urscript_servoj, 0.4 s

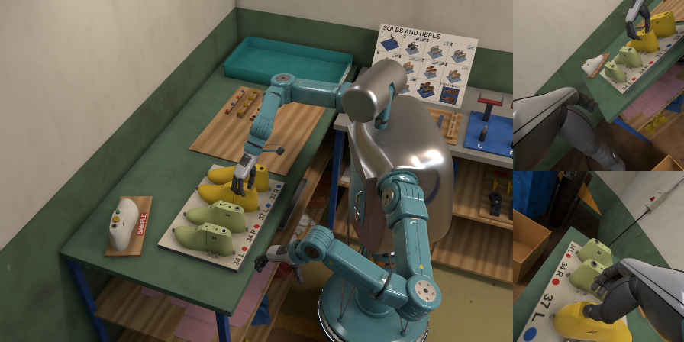R joints 93 38 -82 112 65 -64 35, 516 -68 929, 0 0 -100, 75 67 0, 26, tips 14 26 124, 24 67 126, 6 67 125. L joints 32 79 -3 121 89 -74 4, 448 350 997, 0 0 -100, -87 50 0, 96, tips 15 12 123, 21 -106 124, 4 -106 125. Torso joints 237. Base. Camera 570 1283 2246, -5 -74 -67, -100 10 -3
servoj([1.6203, 0.6670, -1.4365, 1.9474, 1.1325, -1.1091, 0.6093]) # right
rq_move(186) # right
set_thumb([0.014, 0.026, 0.124]) # right
set_index([0.024, 0.067, 0.126]) # right
set_middle([0.006, 0.067, 0.125]) # right
servoj([0.5605, 1.3851, -0.0540, 2.1198, 1.5472, -1.2900, 0.0680]) # left
rq_move(0) # left
set_thumb([0.015, 0.012, 0.123]) # left
set_index([0.021, -0.106, 0.124]) # left
set_middle([0.004, -0.106, 0.125]) # left
set_torso([0.237])
set_base([0.000, 0.000, 0.0000])

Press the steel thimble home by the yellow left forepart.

servoj([1.6823, 0.6962, -1.3808, 1.9685, 1.2255, -1.1708, 0.5874]) # right
rq_move(178) # right
set_thumb([0.016, 0.024, 0.125]) # right
set_index([0.023, 0.068, 0.126]) # right
set_middle([0.006, 0.069, 0.125]) # right
servoj([0.5595, 1.3885, -0.0491, 2.1220, 1.5510, -1.2904, 0.0695]) # left
